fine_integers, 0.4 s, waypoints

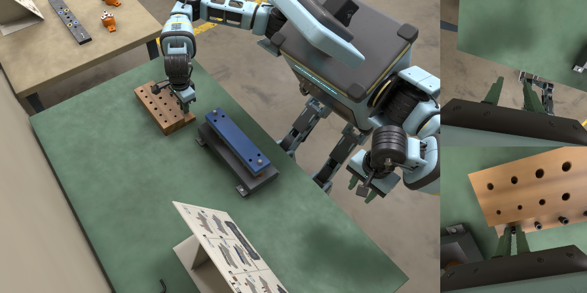R 484 -307 42, 0 0 -100, -10 -99 0, 11. L 371 333 173, 0 1 -100, 0 -100 -1, 42. Base. Camera 916 437 1028, -35 -44 -82, -76 65 -3
48356,-30727,4209,-31361,1594,58,1134,37084,33301,17260,-31326,52,-62,4223,0,0,0

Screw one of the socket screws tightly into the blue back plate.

48252,-29854,15463,-31358,1312,8,7,37085,33301,17261,-31326,52,-62,4223,-1,-3,-1
